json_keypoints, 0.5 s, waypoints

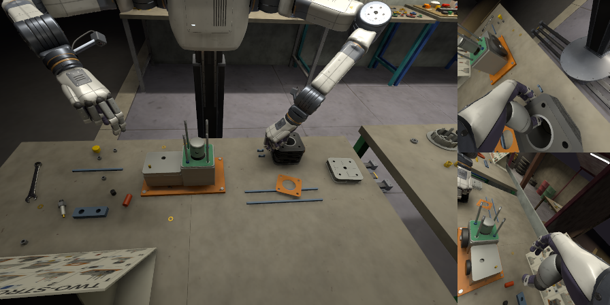R 545 -256 271, 12 12 -99, 70 69 17, 51, tips 15 13 125, 24 80 126, 6 80 126, -10 40 66, -21 40 60. L 422 246 53, 0 25 -97, 2 97 25, 22, tips 15 -28 124, 22 -66 125, 5 -65 126, -10 -41 57, -21 -40 52. Base. Camera 992 -19 626, -69 10 -72, 9 99 5
{"right": {"points": [530.0, -270.7, 389.4, 519.7, -281.1, 265.0, 569.7, -231.8, 277.2], "thumb": [15.0, 13.4, 124.6], "index": [23.7, 79.7, 125.5], "middle": [6.2, 79.6, 125.8], "ring": [-9.7, 40.1, 66.2], "little": [-21.0, 39.5, 59.5]}, "left": {"points": [421.8, 216.1, 169.3, 422.5, 267.0, 58.6, 421.6, 225.9, 47.8], "thumb": [15.0, -28.0, 124.0], "index": [22.5, -65.6, 125.1], "middle": [5.1, -65.4, 125.6], "ring": [-9.6, -41.0, 57.2], "little": [-21.0, -39.5, 52.4]}, "base": [0.0, 0.0, 0.000]}

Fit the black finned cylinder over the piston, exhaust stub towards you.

{"right": {"points": [529.1, -271.1, 389.8, 518.8, -281.6, 265.5, 569.0, -232.0, 277.8], "thumb": [15.1, 13.3, 124.6], "index": [23.6, 79.8, 125.5], "middle": [6.0, 80.1, 125.4], "ring": [-9.8, 40.1, 65.9], "little": [-21.6, 39.6, 58.8]}, "left": {"points": [437.4, 187.6, 227.3, 431.8, 231.0, 114.7, 435.4, 204.8, 107.8], "thumb": [19.3, -64.7, 107.1], "index": [20.6, -46.9, 118.2], "middle": [5.0, -44.3, 116.3], "ring": [-10.0, -43.1, 55.7], "little": [-20.9, -40.2, 51.4]}, "base": [0.0, 0.1, 0.000]}
